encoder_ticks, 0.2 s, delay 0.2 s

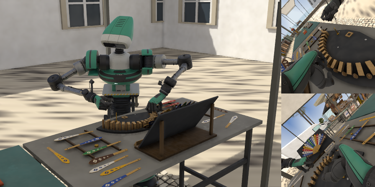R joints 52 60 -64 119 6 -8 142, 508 -22 139, 8 98 -17, 100 -8 -1, 22, tips 17 21 106, 17 73 108, 6 44 74, -10 40 66, -22 39 60. L joints 112 62 -114 94 122 -50 -48, 539 232 73, 1 1 -100, -41 91 0, 17, tips 17 -25 107, 17 -69 108, 6 -43 74, -10 -40 66, -21 -39 60. Torso joints 215. Base. Camera 2430 127 757, -96 1 -28, 1 100 -1
2635,2730,1317,3407,2115,1954,3662,22,17,21,106,17,73,108,6,44,74,-10,40,66,-22,39,60,3325,2755,756,3114,3440,1484,1497,17,17,-25,107,17,-69,108,6,-43,74,-10,-40,66,-21,-39,60,215,0,0,2048

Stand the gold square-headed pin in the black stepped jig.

3086,2732,879,3339,2249,2076,3622,12,17,27,106,18,64,108,6,44,73,-10,40,66,-21,39,60,3326,2755,756,3115,3440,1485,1497,18,17,-24,107,17,-69,108,6,-43,75,-10,-40,65,-21,-39,60,215,0,0,2048
